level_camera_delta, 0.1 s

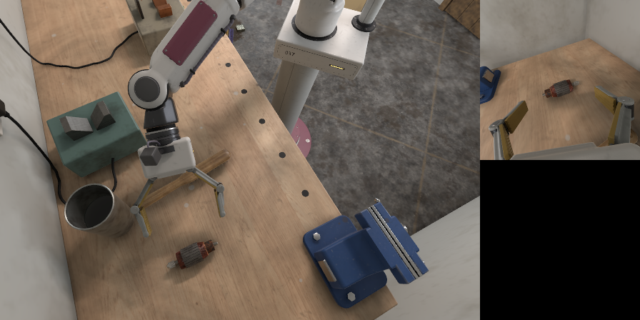R -89 541 103, 22 58 -79, -96 0 -27, 144. Camera 608, 4 90 43, 100 -5 0

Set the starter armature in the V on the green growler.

R500500500500500500500
